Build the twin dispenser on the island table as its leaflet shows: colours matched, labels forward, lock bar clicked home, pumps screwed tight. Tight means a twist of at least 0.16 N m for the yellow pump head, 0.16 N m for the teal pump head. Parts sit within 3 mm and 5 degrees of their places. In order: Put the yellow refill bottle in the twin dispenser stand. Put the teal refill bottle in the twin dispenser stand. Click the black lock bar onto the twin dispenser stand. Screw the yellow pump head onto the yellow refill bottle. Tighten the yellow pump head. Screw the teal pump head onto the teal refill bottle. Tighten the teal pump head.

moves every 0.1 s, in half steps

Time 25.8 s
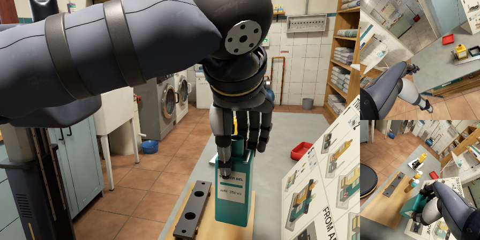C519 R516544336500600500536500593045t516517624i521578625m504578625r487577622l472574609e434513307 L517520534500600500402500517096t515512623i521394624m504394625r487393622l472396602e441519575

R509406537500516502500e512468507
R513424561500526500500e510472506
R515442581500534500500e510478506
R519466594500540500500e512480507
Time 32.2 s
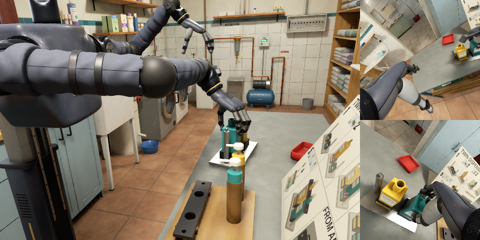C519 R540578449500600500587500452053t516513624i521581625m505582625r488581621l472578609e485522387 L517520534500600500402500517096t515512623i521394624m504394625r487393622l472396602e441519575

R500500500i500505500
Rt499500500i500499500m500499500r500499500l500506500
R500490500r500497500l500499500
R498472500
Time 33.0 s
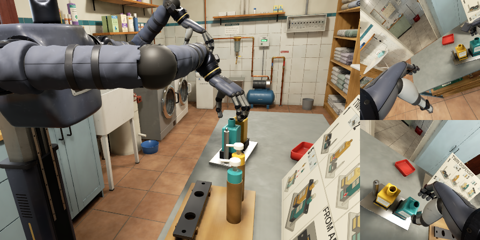C519 R537564446500600500588500452056t515511624i521582625m505583625r488583622l473585609e486516382 L517520534500600500402500517096t515512623i521394624m504394625r487393622l472396602e441519575

R451450434500494500500e493470417
R442472421500494500500e488486406
R437486418500494502500e479488404
R437490418500494502500e473468406
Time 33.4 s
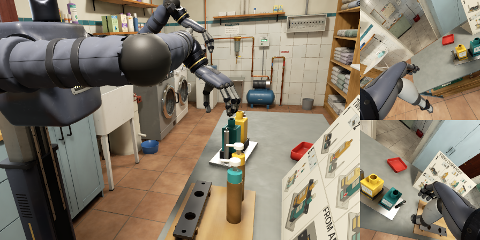C519 R525556430501600501590499456056t515511624i521582625m505583625r488583622l473585609e483511362 L517520534500600500402500517096t515512623i521394624m504394625r487393622l472396602e441519575

R435494417499494502500e465472408
R435490419499494502500
R435496417499494502500
R437490418500494500500
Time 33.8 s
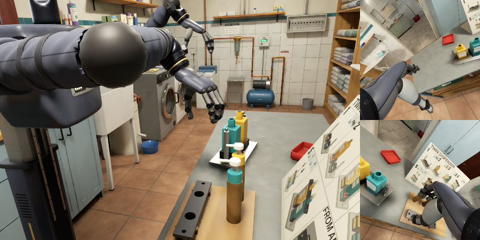C519 R511554412501600500592499461056t515511624i521582625m505583625r488583622l473585609e474507342 L517520534500600500402500517096t515512623i521394624m504394625r487393622l472396602e441519575

R437494416500492502500e438498414
R437496416499492502500e430498414
R441504417499494502500e423502418
R447516416500494502500e409512419
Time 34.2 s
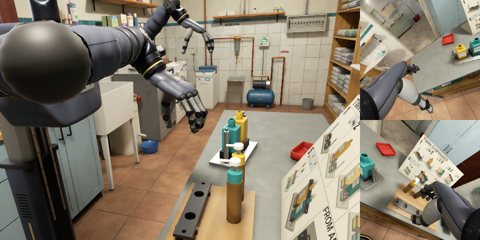C519 R498554394501600500594499465056t515511624i521582625m505583625r488583622l473585609e459507323 L517520534500600500402500517096t515512623i521394624m504394625r487393622l472396602e441519575

R465540424500494502500e411526431
R488566441500494500500e431542451
R514584464e462552478
R534592486
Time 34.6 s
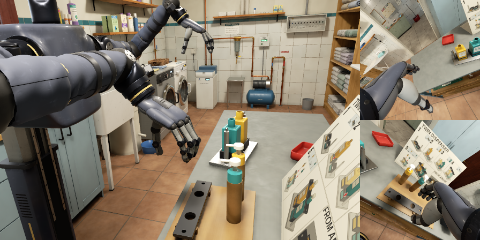C519 R494567381500600500595500469056t515511624i521582625m505583625r488583622l473585609e443516311 L517520534500600500402500517096t515512623i521394624m504394625r487393622l472396602e441520575

R541588498
R540578503
R532562503
R523544503
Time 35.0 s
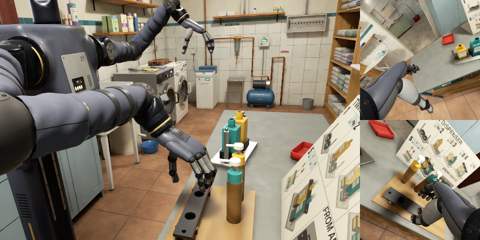C519 R502584380500600500595500469056t515511624i521582625m505583625r488583622l473585609e446525314 L518520534500600500402500517096t515512623i521394624m504394625r487393622l472396602e441519575

R513526501
hold
hold
hold
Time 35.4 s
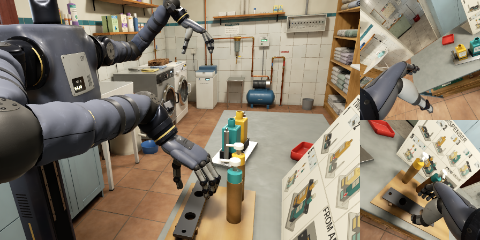C519 R504587381500600500595500469056t515511624i521582625m505583625r488583622l473585609e447527315 L517520534500600500402500517096t515512623i521394624m504394625r487393622l472396602e441519575

R500500500
hold
R502502500
R502514501
R500528502499500502500e505506503
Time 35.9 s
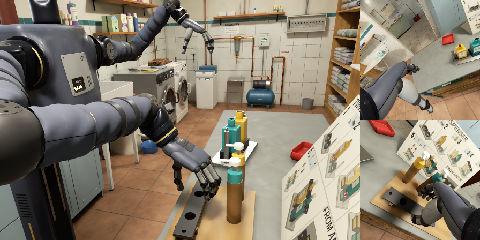C519 R504590381500600500595500469056t515511624i521582625m505583625r488583622l473585609e447527315 L517520534500600500402500517096t515512623i521394624m504394625r487393622l472396602e441519575

R500536500e505508505
R502538500
R500534500
R500526500
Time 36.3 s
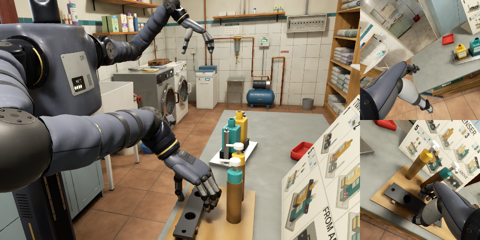C519 R505597381499600500595501469056t515511624i521582625m505583625r488583622l473585609e448530316 L517520534500600500402500517096t515512623i521394624m504394625r487393622l472396602e441520575

R500514500
hold
hold
Rt500505500i500495500m499495500r500495500l500495500
Rt500511500i500489500m499488500r500489500l500489500
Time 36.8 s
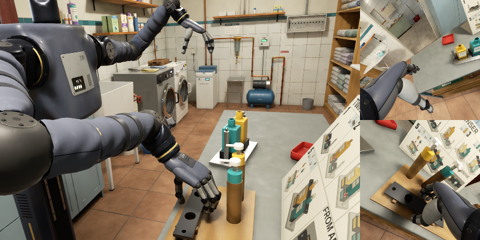C519 R504599381499600500595501469051t515513624i521580625m504580625r488580622l473582609e448531317 L517520534500600500402500517096t515512623i521394624m504394625r487393622l472396602e441519575

Rt500504500i500498500m500499500r500495500l500495500
Rt500502500i500497500m500498500r500498500l500498500
Rt500503500i500496500m500496500r500497500l500497500
Rm500495500
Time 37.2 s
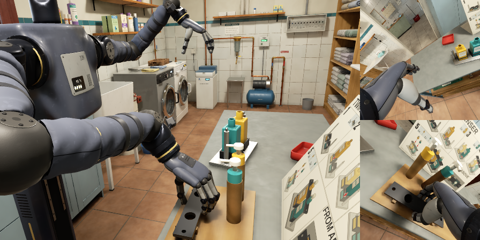C519 R504598381499600500595500469040t515518625i521574626m504574625r488574622l473575609e448531317 L517520534500600500402500517096t515512623i521394624m504394625r487393622l472396602e441519575

Rt500505500m500495500r500496500
Rm500501500r500496500l500496500
Rt501510498i500496499m500500499r500499500
Rt501516496i500493498m500498499r500498499
R500498500t501515497
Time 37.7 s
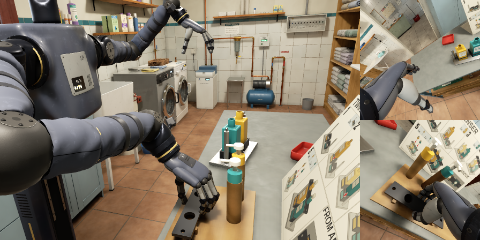C519 R504598381499600500595500469038t515520624i521573626m504574625r487573622l473571609e448531316 L517520534500600500402500517096t515512623i521394624m504394625r487393622l472396602e441519575

R500484500t500515497i499490498m500495499l500498500
R500468500
R498464500
R498470500
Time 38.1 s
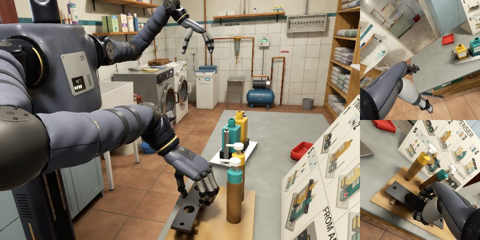C519 R504593381500600500595500469037t515521624i521573625m504573625r487573621l472569609e448529316 L517520534500600500402500517096t515512623i521394624m504394625r487393622l472396602e441519575

R500482500
hold
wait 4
R498500500
hold
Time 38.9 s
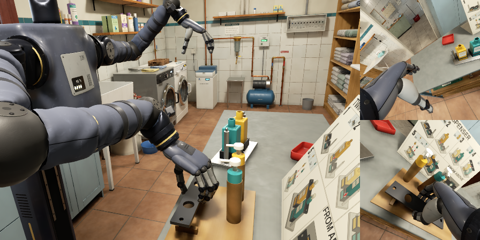C519 R504591381499600500595500469037t515521624i521573625m504573625r487572621l472569609e448528316 L517520534500600500402500517096t515512623i521394624m504394625r487393622l472396602e441519575

hold
R498498500
R491490506
R482478510t499514497
R471466515e504484499
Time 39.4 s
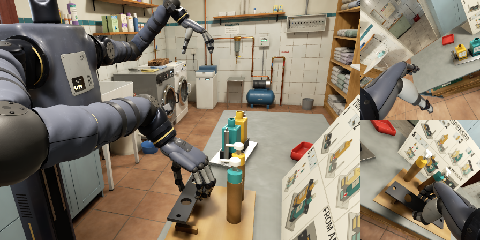C519 R502589382499600500595500469037t515520624i521573625m504573625r487572621l472569609e448528316 L517520534500600500402500517096t515512623i521394624m504394625r487393622l472396602e441519575

R461458520e506480501
R460454522e509482502
R462456521e512486505
R471466517e512488507
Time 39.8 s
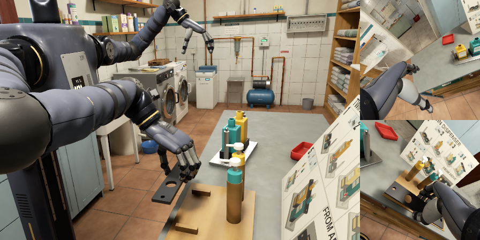C519 R494579387500600500595500469037t515520624i521572625m504573625r487573621l472569609e449524316 L517520534500600500402500517096t515512623i521394624m504394625r487393622l472396602e441520575

R480476513
R489488507
hold
hold
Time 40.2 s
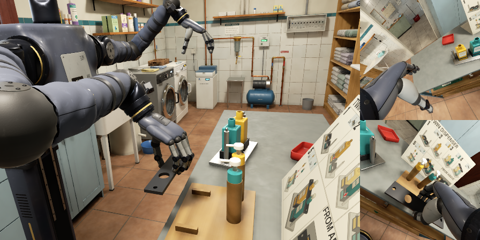C519 R491576388499600500595500469037t515520624i521572625m504573625r487573621l472569609e451523317 L517520534500600500402500517096t515512623i521394624m504394625r487393622l472396602e441519575

hold
B500500504
B500500516
B500500533
L497500505 B500500548
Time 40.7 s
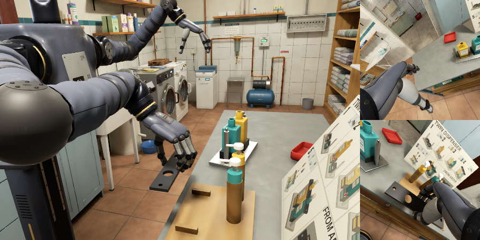C519 R494576393499600500597501474037t515520624i521572625m504573625r487573621l472569609e457523320 L513520539500600500401500513096t515512623i521394624m504394625r487393622l472396602e434519577

R499498504 B500500559
B500500565
R500498502 B500500567
B500500563
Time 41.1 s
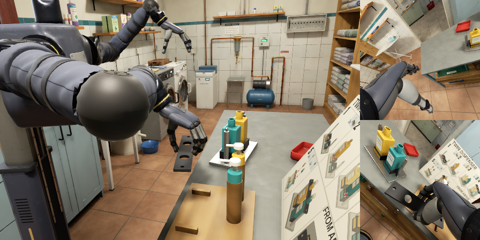C519 R501576413499600500600501493037t515520624i521572625m504573625r487573621l472569609e479523334 L492520561500600500400500493096t515512623i521394624m504394625r487393622l472396602e408520582

B500500555
R500500498 B500500543
B500500528
B500500511
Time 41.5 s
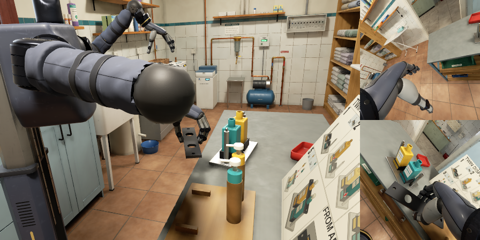C519 R504576428500600499600500506037t515520624i521572625m504573625r487573621l472569609e493523346 L474520573500600500402500480096t515512623i521394624m504394625r487393622l472396602e388520582

R501500496 L503500495
hold
R500500498
hold
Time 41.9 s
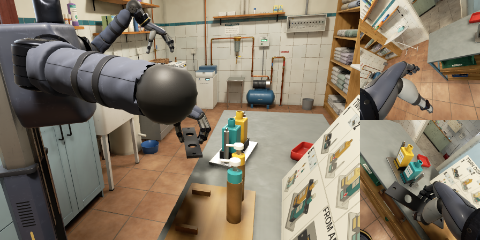C519 R504576427500600500600501507037t515520624i521572625m504573625r487573621l472569609e493523346 L475520572500600500402500480096t515512623i521394624m504394625r487393622l472396602e388520582

hold
hold
L502498500
hold
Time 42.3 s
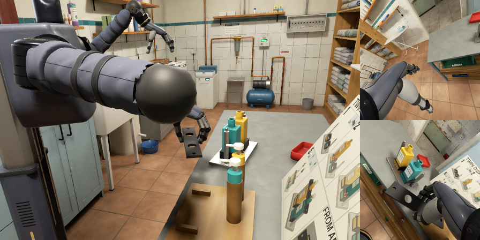C519 R504576427500600499600500507037t515520624i521572625m504573625r487573621l472569609e493523346 L475520572500600500402500480096t515512623i521394624m504394625r487393622l472396602e388519582

hold
R500482500
R502460501
R513442509500504500500t499515497i501492498
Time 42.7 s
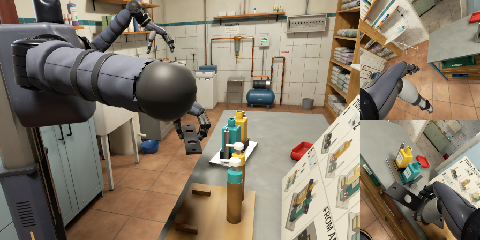C519 R505572428500600500600500506037t515520624i521572625m504573625r487573621l472569609e493521346 L475520573500600500402500480096t515512623i521394624m504394625r487393622l472396602e388519582

R526434521500510500500
R548442536500520500500
R568456552498526500500e538472571
R578468559498530500500e538478581
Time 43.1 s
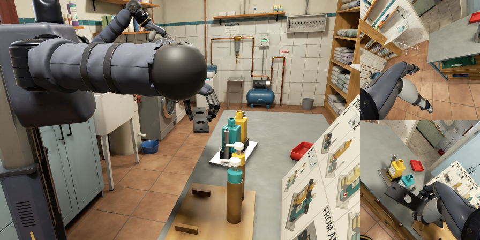C519 R514560435499600499600501493037t514520624i522572625m504573625r487573621l472569609e499515357 L475520572500600500402500480096t515512623i521394624m504394625r487393622l472396602e388519582

R578476561500530500500e530470581
R578478559500530500500e523460581
R579476557500532498500e519466586
R580482559500532498500
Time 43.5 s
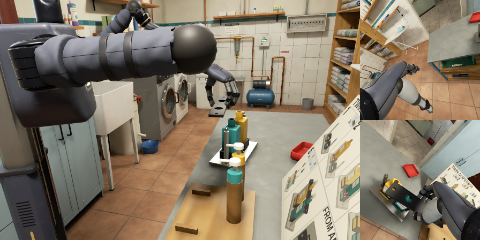C519 R532555448498600499595501469037t514520624i522572625m504573625r487573621l472569609e505508375 L475520572500600500402500480096t515512623i521394624m504394625r487393622l472396602e388519582

R576494558500530498500
R555524542501522498500
R532552523501512498500
R514554507
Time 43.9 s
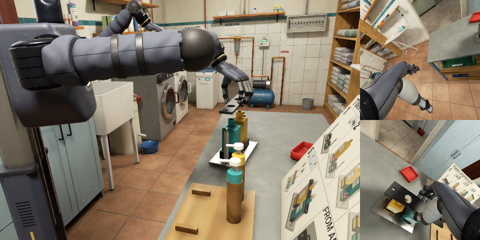C519 R544559458498600499589501454037t514520624i522572625m504573625r487573621l472569609e507511390 L475520573500600500402500480096t515512623i521394624m504394625r487393622l472396602e388519582

R504540499t501515497i499492499r500498500
R500522498
hold
hold
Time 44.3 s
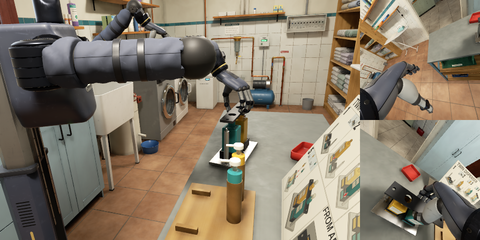C519 R545565458499600499589501454037t514520624i521572625m504573625r487573622l472569609e507514391 L475520572500600500402500480096t515512623i521394624m504394625r487393622l472396602e388519582

hold
R500504498500502500500
R500508498498504500500
R498508500
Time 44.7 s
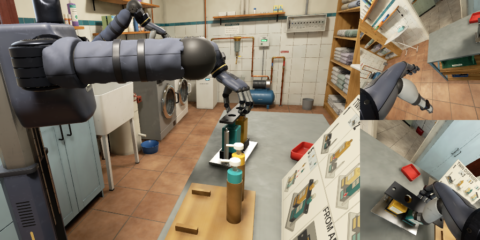C519 R545566458499600499588501452037t514520624i521572625m504573625r487573622l472569609e507514391 L475520572500600500402500480096t515512623i521394624m504394625r487393622l472396602e388519582

R498506500
R500506500e500496500
R500506498
R500504498
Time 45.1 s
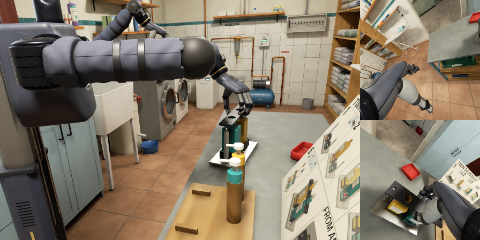C519 R545567458499600499588500452037t514520624i521572625m504573625r487573622l472569609e507514391 L475520573500600500402500480096t515512623i521394624m504394625r487393622l472396602e388519582

hold
hold
hold
R500504500500502500500
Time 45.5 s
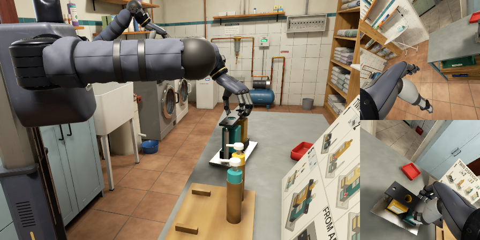C519 R545568458499600499588500452037t514520624i521572625m504573625r487573622l472569609e507514391 L475520573500600500402500480096t515512623i521394624m504394625r487393622l472396602e388519582

R500510502498502499500
R500512502498502499500
R500512500
R500512500
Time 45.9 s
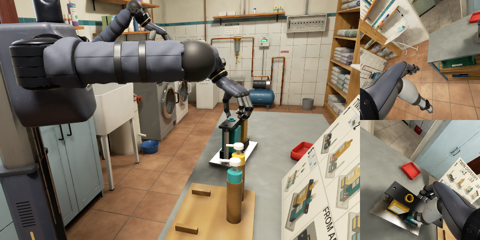C519 R545571458499600498587499451037t514520624i521572625m504573625r487573622l472569609e507516392 L475520573500600500402500480096t515512623i521394624m504394625r487393622l472396602e388519582

R500510500
R500510498
R500508498
R500504500
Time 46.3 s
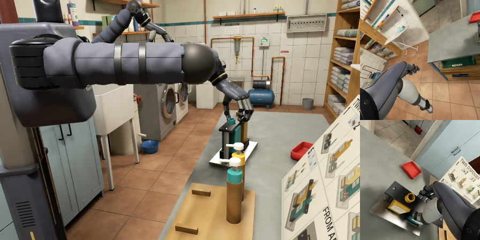C519 R545573458499600498587499451037t514520624i521572625m504573625r487573622l472569609e507517392 L475520573500600500402500480096t515512623i521394624m504394625r487393622l472396602e388519582

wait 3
R500502498t503524494i500487497m500494498r501496499
R500504498t504534489i499481495m500491497r501495499
R500510500t504535488
R500518500i499480494m501490497
